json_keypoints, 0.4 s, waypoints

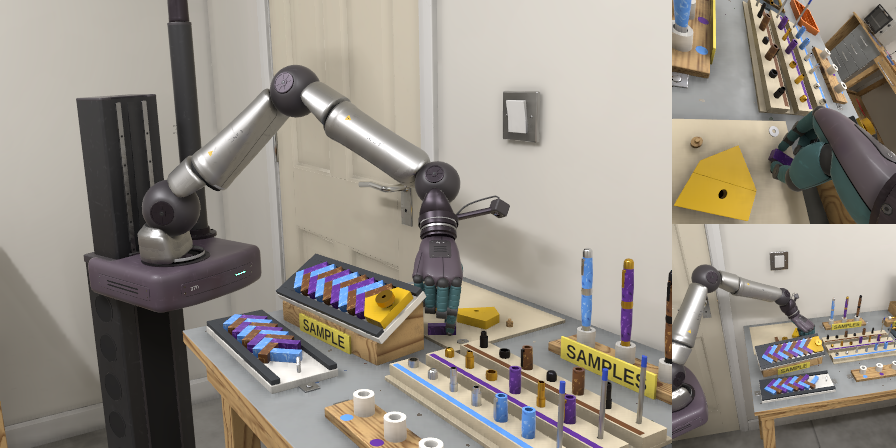R 674 70 884, 0 0 -100, 55 -84 0, 7, tips 15 31 124, 15 63 125, 7 43 74, -10 40 66, -22 39 60. Base. Camera 1246 -856 1295, -64 74 -22, 76 65 -4
{"arm": {"points": [673.9, 70.0, 1003.8, 666.6, 81.1, 883.8, 681.3, 58.5, 883.8], "thumb": [15.3, 31.1, 124.1], "index": [15.4, 62.7, 125.3], "middle": [6.7, 43.4, 74.4], "ring": [-10.0, 40.4, 65.9], "little": [-21.6, 39.3, 59.8]}, "base": [0.0, 0.0, 0.000]}

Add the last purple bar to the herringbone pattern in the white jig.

{"arm": {"points": [674.2, 69.9, 1003.3, 668.3, 78.8, 883.3, 680.2, 60.7, 883.3], "thumb": [14.8, 34.1, 124.1], "index": [15.9, 58.1, 125.3], "middle": [6.7, 43.5, 74.5], "little": [-21.4, 39.3, 60.0]}, "base": [-0.1, -0.2, 0.000]}
